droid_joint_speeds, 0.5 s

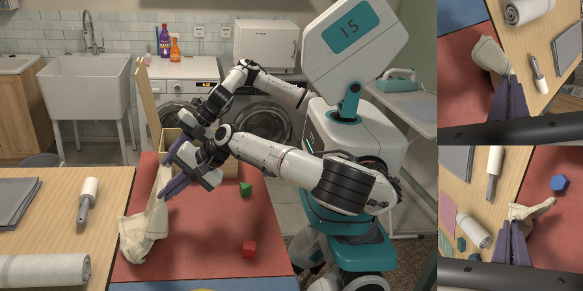R joints 110 22 -94 96 -106 69 -27, 586 4 198, 62 22 -76, -73 -21 -65, 3. L joints 135 42 -124 112 -97 54 153, 572 170 197, 65 -11 -75, 74 -13 66, 4. Torso joints 315. Base. Camera 446 893 773, -2 -87 -50, -100 0 3

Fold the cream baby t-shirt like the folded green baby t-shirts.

[-0.03, 0.03, -0.05, 0.27, 0.01, 0.12, 0.20, 1.00, -0.09, 0.04, 0.06, 0.25, -0.06, 0.17, 0.19, 1.00, -0.002, 0.000, 0.000, 0.000]
